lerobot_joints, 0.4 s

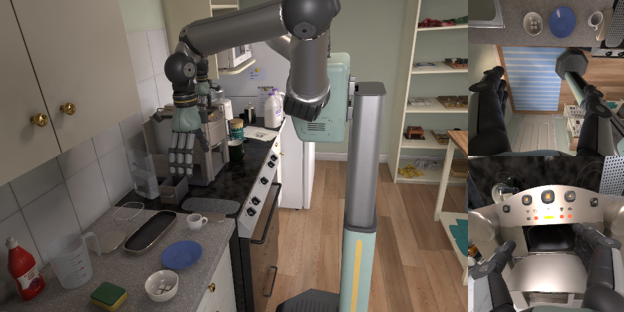R joints 126 21 -133 78 -72 33 50, 633 -260 364, 5 -6 -100, 0 100 -6, 104, tips 0 -61 144, 23 51 148, 0 60 146, -23 59 147. L joints 17 134 -11 122 -73 41 -153, 329 458 447, 0 0 -100, 0 -100 0, 126, tips 0 76 145, 23 -74 147, 0 -74 147, -23 -74 147. Torso joints 931. Base. Camera -61 1142 790, 34 -85 -41, -94 -34 -9
{"right_j1.pos": 126.5, "right_j2.pos": 21.2, "right_j3.pos": -133.1, "right_j4.pos": 78.1, "right_j5.pos": -71.5, "right_j6.pos": 33.5, "right_j7.pos": 49.6, "right_grip.pos": 82, "right_thumb_x.pos": 0.0, "right_thumb_y.pos": -61.3, "right_thumb_z.pos": 144.4, "right_index_x.pos": 23.0, "right_index_y.pos": 50.8, "right_index_z.pos": 147.8, "right_middle_x.pos": 0.0, "right_middle_y.pos": 60.0, "right_middle_z.pos": 146.4, "right_ring_x.pos": -23.0, "right_ring_y.pos": 58.8, "right_ring_z.pos": 147.0, "left_j1.pos": 17.3, "left_j2.pos": 134.2, "left_j3.pos": -11.5, "left_j4.pos": 121.9, "left_j5.pos": -72.8, "left_j6.pos": 41.0, "left_j7.pos": -153.2, "left_grip.pos": 100, "left_thumb_x.pos": 0.0, "left_thumb_y.pos": 75.7, "left_thumb_z.pos": 144.9, "left_index_x.pos": 23.0, "left_index_y.pos": -74.1, "left_index_z.pos": 146.5, "left_middle_x.pos": 0.0, "left_middle_y.pos": -74.1, "left_middle_z.pos": 146.5, "left_ring_x.pos": -23.0, "left_ring_y.pos": -74.1, "left_ring_z.pos": 146.5, "t1.pos": 931.3, "forward.pos": 0.0, "left.pos": 0.0, "turn_left.pos": 0.0}

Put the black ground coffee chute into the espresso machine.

{"right_j1.pos": 127.0, "right_j2.pos": 20.8, "right_j3.pos": -132.2, "right_j4.pos": 78.6, "right_j5.pos": -72.0, "right_j6.pos": 33.8, "right_j7.pos": 50.8, "right_grip.pos": 82, "right_thumb_x.pos": 0.0, "right_thumb_y.pos": -61.5, "right_thumb_z.pos": 144.3, "right_index_x.pos": 23.0, "right_index_y.pos": 97.5, "right_index_z.pos": 130.1, "right_middle_x.pos": 0.0, "right_middle_y.pos": 60.1, "right_middle_z.pos": 146.4, "right_ring_x.pos": -23.0, "right_ring_y.pos": 59.2, "right_ring_z.pos": 146.9, "left_j1.pos": 17.3, "left_j2.pos": 134.1, "left_j3.pos": -11.9, "left_j4.pos": 121.6, "left_j5.pos": -72.8, "left_j6.pos": 41.0, "left_j7.pos": -153.6, "left_grip.pos": 100, "left_thumb_x.pos": 0.0, "left_thumb_y.pos": 75.7, "left_thumb_z.pos": 144.9, "left_index_x.pos": 23.0, "left_index_y.pos": -74.1, "left_index_z.pos": 146.5, "left_middle_x.pos": 0.0, "left_middle_y.pos": -74.1, "left_middle_z.pos": 146.5, "left_ring_x.pos": -23.0, "left_ring_y.pos": -74.1, "left_ring_z.pos": 146.5, "t1.pos": 931.1, "forward.pos": 0.0, "left.pos": 0.1, "turn_left.pos": 0.1}
